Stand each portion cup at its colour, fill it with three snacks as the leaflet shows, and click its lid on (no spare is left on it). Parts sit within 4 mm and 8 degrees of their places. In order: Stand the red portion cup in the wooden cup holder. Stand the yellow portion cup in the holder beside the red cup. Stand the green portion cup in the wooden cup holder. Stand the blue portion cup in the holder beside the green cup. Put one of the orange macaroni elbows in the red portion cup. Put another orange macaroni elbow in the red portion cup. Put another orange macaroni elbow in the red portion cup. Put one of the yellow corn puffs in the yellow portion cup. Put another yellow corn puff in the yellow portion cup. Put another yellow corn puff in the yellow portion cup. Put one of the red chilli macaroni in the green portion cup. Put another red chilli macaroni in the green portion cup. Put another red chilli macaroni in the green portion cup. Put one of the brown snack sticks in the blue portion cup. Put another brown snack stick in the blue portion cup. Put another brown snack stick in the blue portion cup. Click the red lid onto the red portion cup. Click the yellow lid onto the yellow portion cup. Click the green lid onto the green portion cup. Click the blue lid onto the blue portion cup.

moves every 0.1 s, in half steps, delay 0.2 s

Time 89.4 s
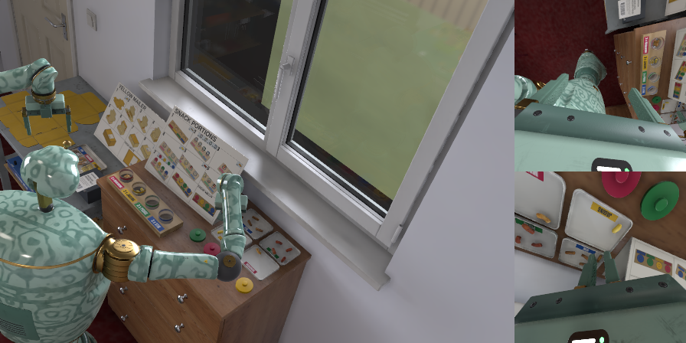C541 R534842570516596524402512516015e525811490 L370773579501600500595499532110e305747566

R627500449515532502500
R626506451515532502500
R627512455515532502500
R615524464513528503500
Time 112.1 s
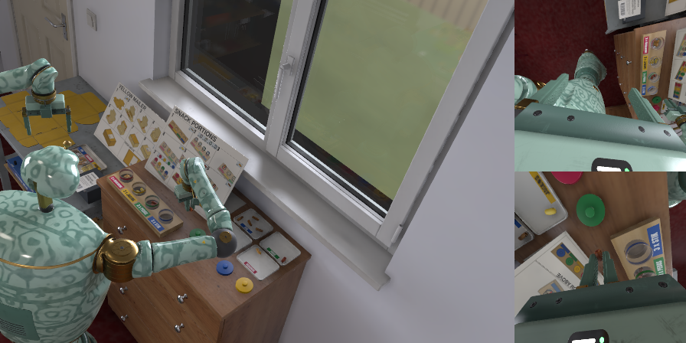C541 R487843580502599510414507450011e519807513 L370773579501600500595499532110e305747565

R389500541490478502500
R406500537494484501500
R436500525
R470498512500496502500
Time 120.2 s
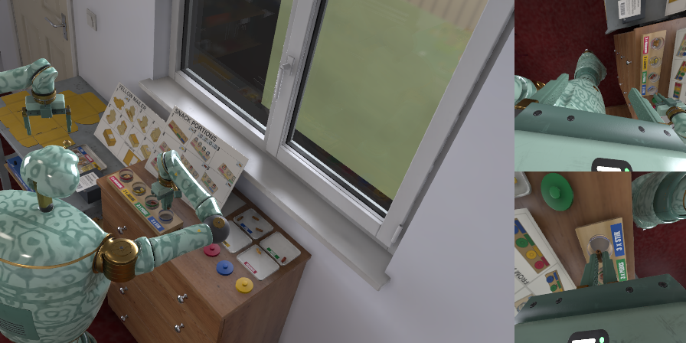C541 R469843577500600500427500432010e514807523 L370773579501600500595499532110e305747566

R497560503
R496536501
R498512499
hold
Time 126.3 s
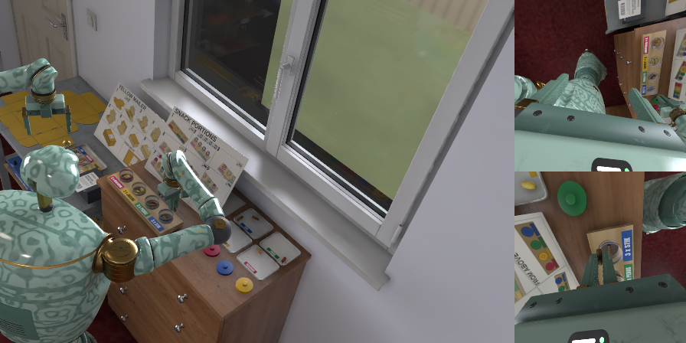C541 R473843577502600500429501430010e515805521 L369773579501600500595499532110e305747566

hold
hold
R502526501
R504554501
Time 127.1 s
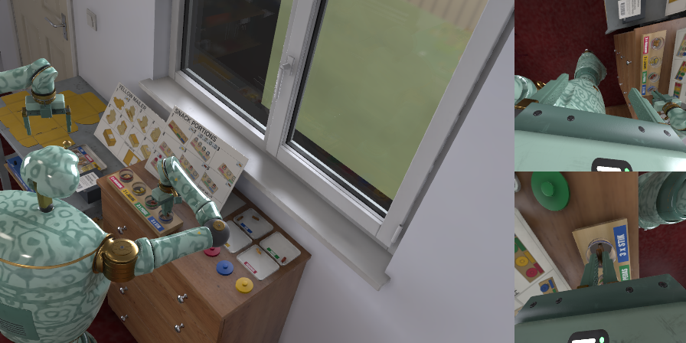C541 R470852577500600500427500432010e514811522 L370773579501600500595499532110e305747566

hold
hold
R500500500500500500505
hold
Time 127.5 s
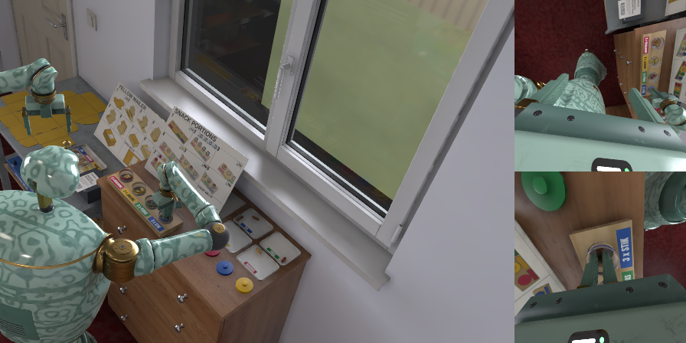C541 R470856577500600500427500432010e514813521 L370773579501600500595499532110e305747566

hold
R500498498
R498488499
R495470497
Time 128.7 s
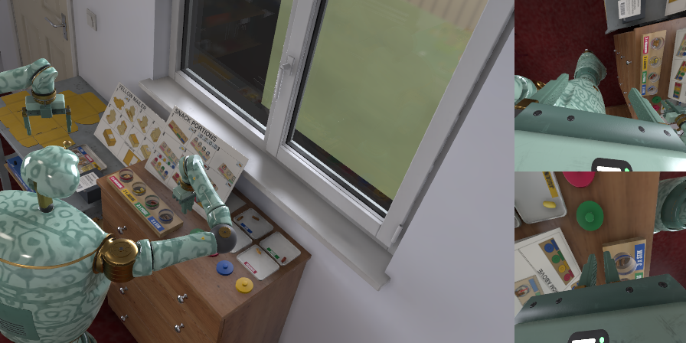C541 R491843574500600501431501428015e520804512 L370773579501600500595499532110e305747566

R563498504513438486500
R561500505513436486500
R562498507513436484500
R560498509510438481500
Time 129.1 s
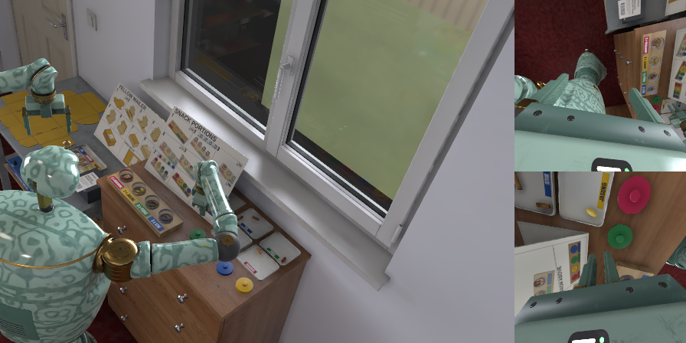C541 R506843575505599511468512406015e523803503 L370773579501600500595499532110e305747566

R561498511509436479500
R561500513509436479500
R559500514509438477500
R560502516508440475500
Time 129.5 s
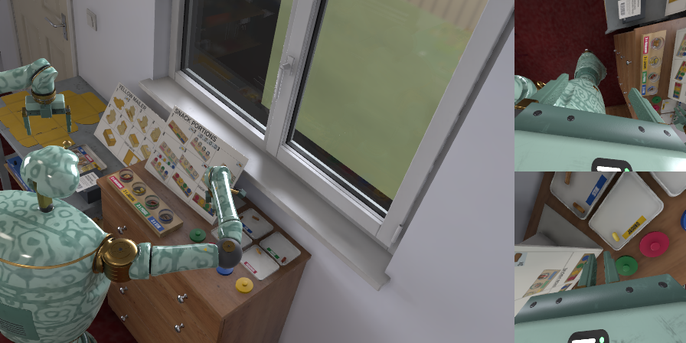C541 R519842578511597522517520404015e524802496 L370773579501600500595499532110e305747566

R558506518506440474500
R556512519505440472500
R551522522506448474500
R543534524505460478500
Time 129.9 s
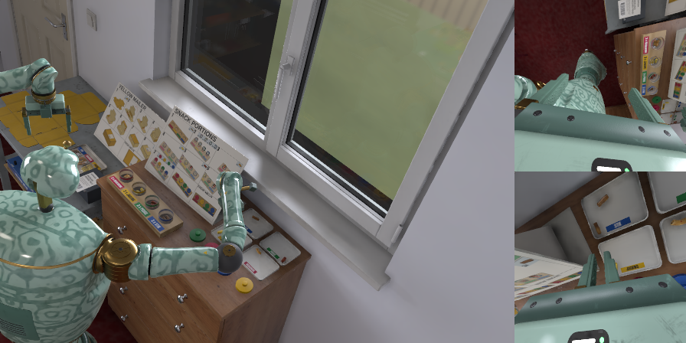C541 R531844581515593532560517422015e525803493 L370773579501600500595499532110e305747566

R528532520502476485500
R511516510500490494500
hold
hold
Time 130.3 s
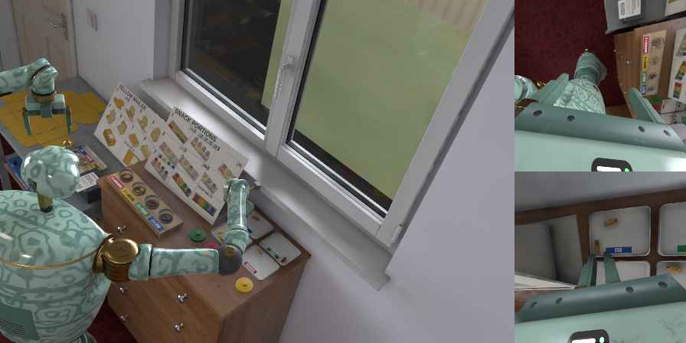C541 R539850586519590538580508440015e525806493 L370773579501600500595499532110e305747566

hold
R502522510500498500509
R505544521500494500500
R508552525
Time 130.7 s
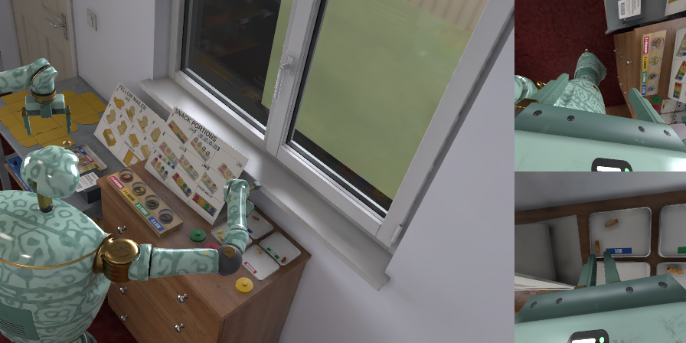C541 R539850586519590539580509441015e525806493 L370773579501600500595499532110e305747566

R507544521502496500500
R506532515502498500500
R504520507
R501510504
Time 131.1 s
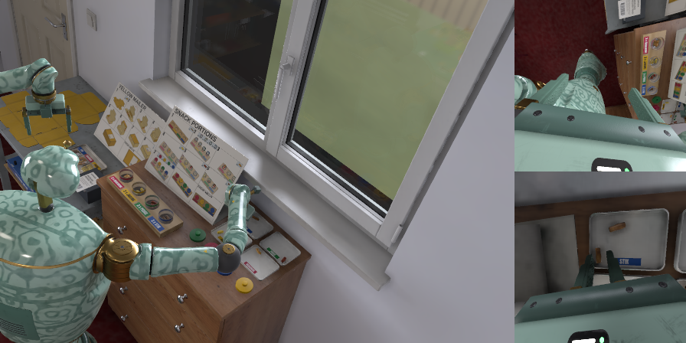C541 R541860591517590539582509444024e524809497 L370773579501600500595499532110e305747566

hold
hold
hold
R500500500500500500485
hold
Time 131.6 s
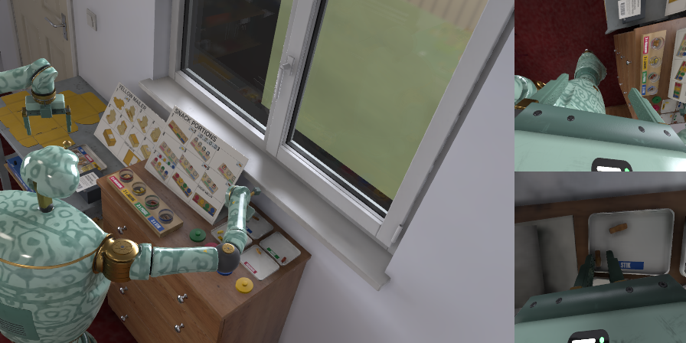C541 R541862592518590539582509444024e524811498 L370773579501600500595499532110e305747566

hold
hold
hold
R500500498500500500497
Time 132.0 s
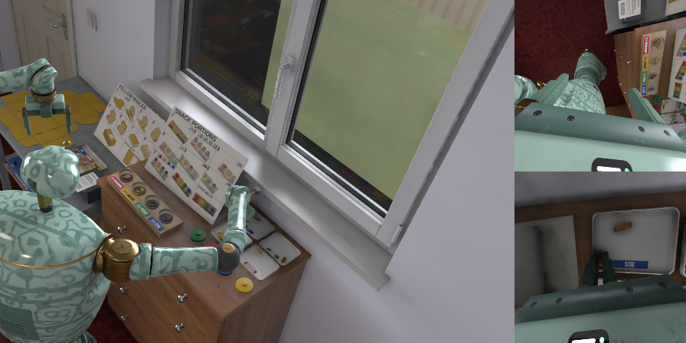C541 R541862592517590540582509444009e524811498 L370773579501600500595499532110e305747566

R500500498500500500507
hold
hold
hold
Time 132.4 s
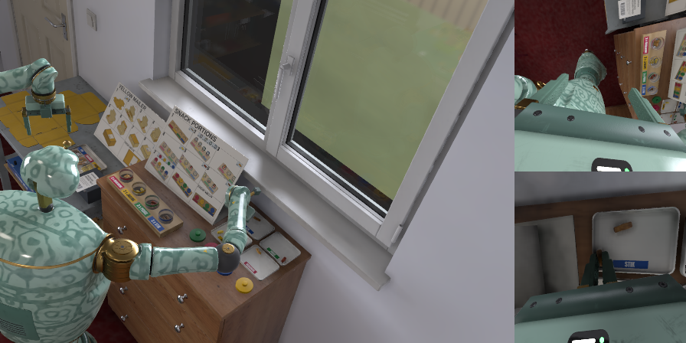C541 R541862592517590540582509444009e524811498 L370773579501600500595499532110e305747566

hold
R494470485498498499500
R485438473495492497500
R470420464488474493500
R451424461479458491500
R427442467475448490500e499462504
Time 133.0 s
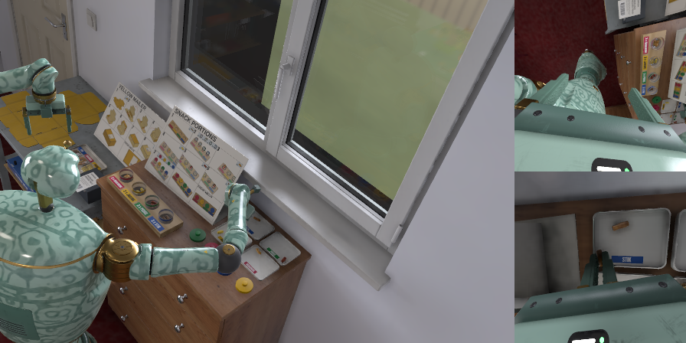C541 R540856589517590539584507445009e524808496 L370773579501600500595499532110e305747566

R407462476473446490500e496464516
R397480483475444492500
R391490487476444494500
R392498489476444496500
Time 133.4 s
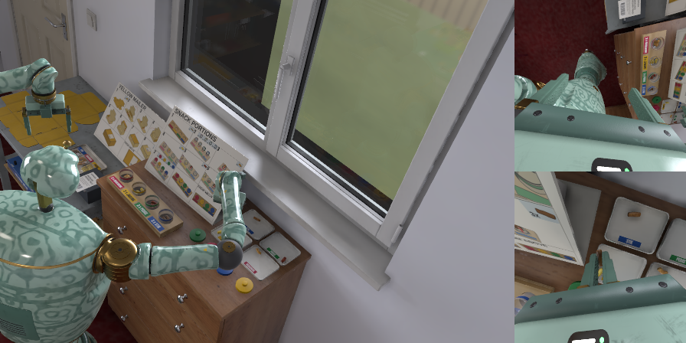C541 R526844582513595529597494477009e524801495 L370773579501600500595499532110e305747566

R390500491477442498500
R390500491479442499500
R388498490480442501500
R392498489480444503500
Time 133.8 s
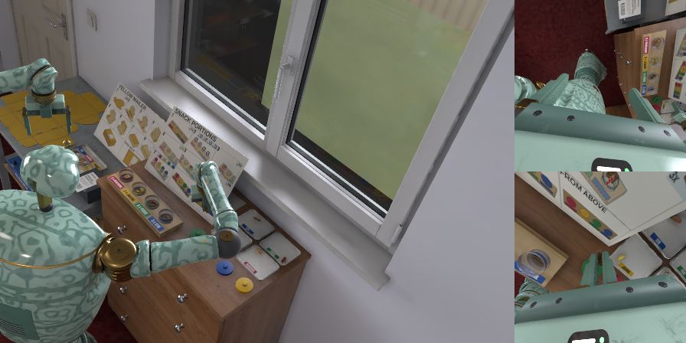C541 R503843580507598517598489519009e522797503 L370773579501600500595499532110e305747566

R394500490481446505500
R403500492485456506500
R420500494491472504500
R453500495497486503500
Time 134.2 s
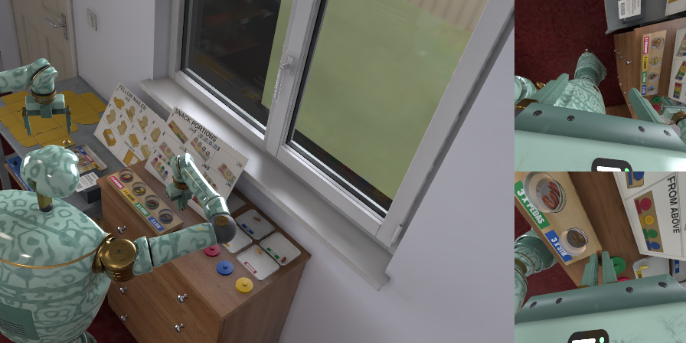C541 R480843578502600504581496558009e517794515 L370773579501600500595499532110e305747566

R483498498
hold
hold
R500500500
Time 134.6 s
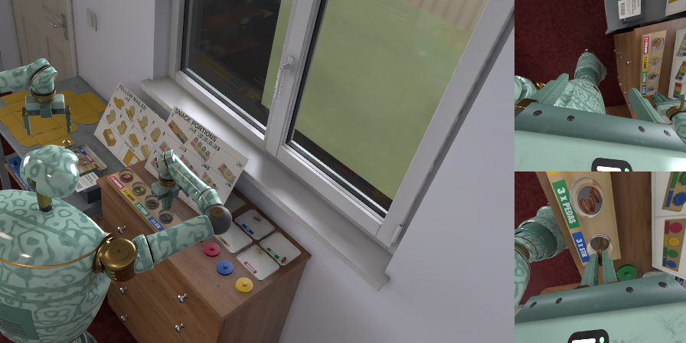C541 R469843577500600500573500568009e514793521 L369773579501600500595499532110e305747566

hold
hold
R500500500
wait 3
R495526497
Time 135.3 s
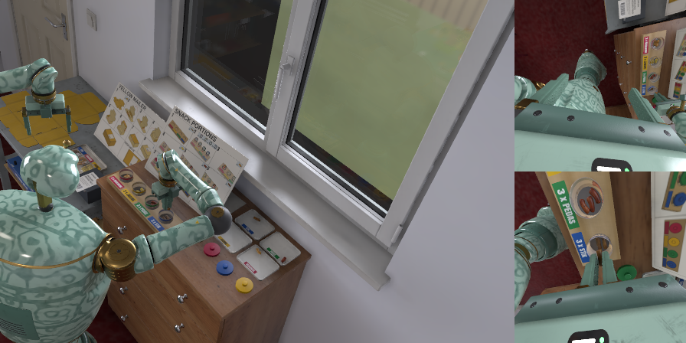C541 R469843577500600500573500568009e514793521 L370773579501600500595499532110e305747566

R491552496
R493560498
R493550498
R497530497
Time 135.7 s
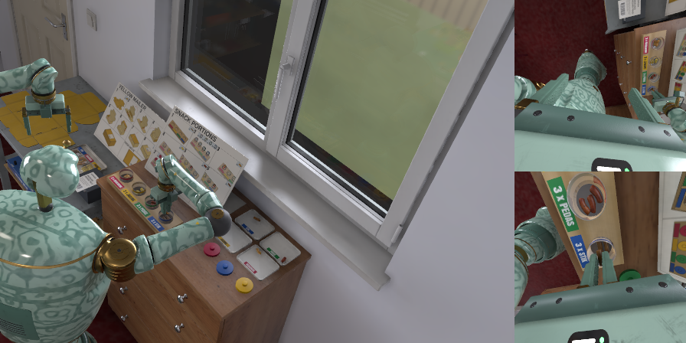C541 R468850577500600500573500568009e514796521 L370773579501600500595499532110e305747566

hold
R500500498
hold
R500500500500500500510
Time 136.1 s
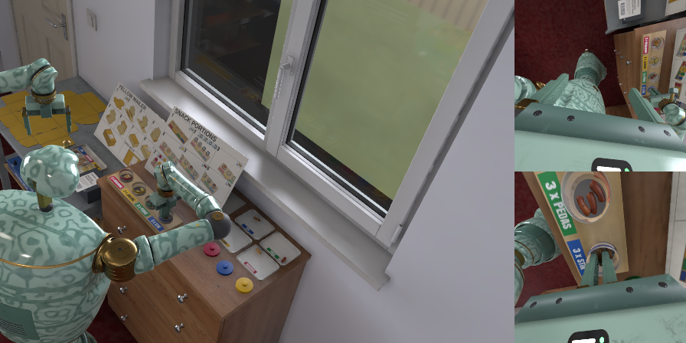C541 R468856576500600500573500568009e514800522 L370773579501600500595499532110e305747566

R500500500500500500506
hold
hold
R500496500
R504480501
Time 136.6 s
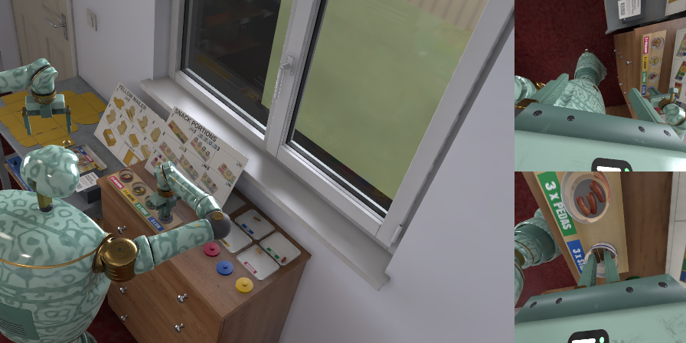C541 R468856577500600500573500568015e514800522 L370773579501600500595499532110e305747566

R510462499
R520446491
R536440478
R568456458
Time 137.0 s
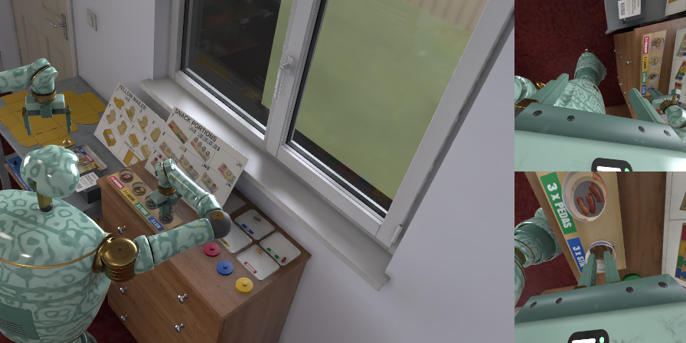C541 R469852577500600500573500568015e515798521 L370773579501600500595499532110e305747566

R600476439
R614492431
R616500429
R616510429
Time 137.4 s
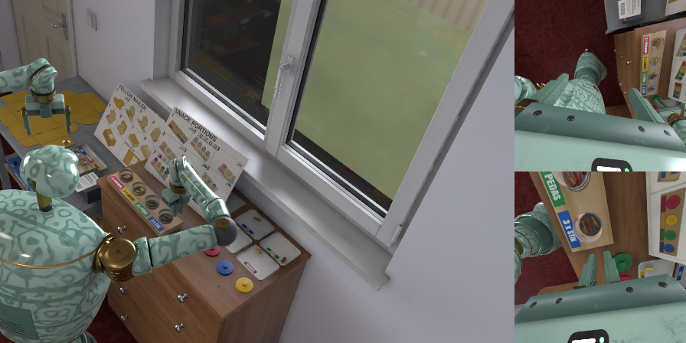C541 R482843569500600501573500568015e520794507 L369773579501600500595499532110e305747566

R609520433
R587538447
R560550462
R530536482
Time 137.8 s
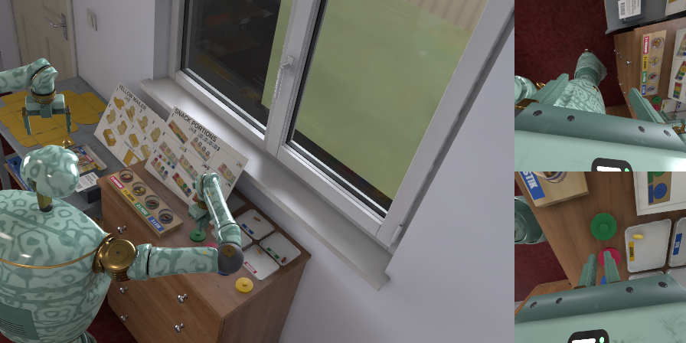C541 R506845554499600501573500568015e525798485 L370773579501600500595499532110e305747566

R509512494
hold
hold
R500528502500500500519
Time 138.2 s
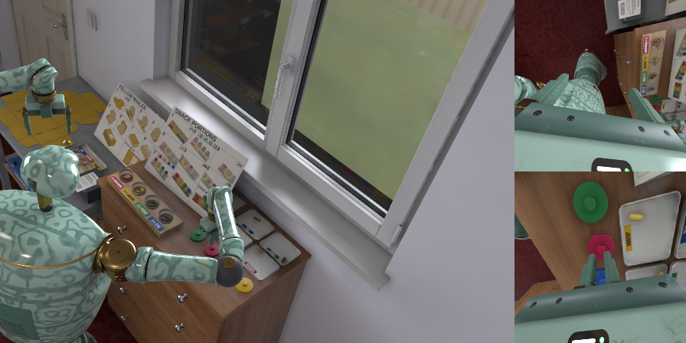C541 R515852549499600500573500568015e525801478 L370773579501600500595499532110e305747566

R499552502
R498552500
R498536499
R500518498
